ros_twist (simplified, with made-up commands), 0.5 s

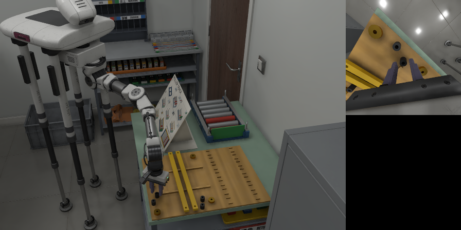R 863 -289 44, 0 0 -100, -98 -18 0, 31. Base. Camera 1566 -1145 1169, -48 69 -54, 82 57 -2

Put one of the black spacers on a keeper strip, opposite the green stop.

twist: {linear: {x: 0.000, y: 0.000, z: -0.027}, angular: {x: 0.00, y: 0.00, z: 0.00}}
gripper: {position: 0.010}
cmd_vel: {linear: {x: 0.000, y: 0.000}, angular: {z: 0.000}}
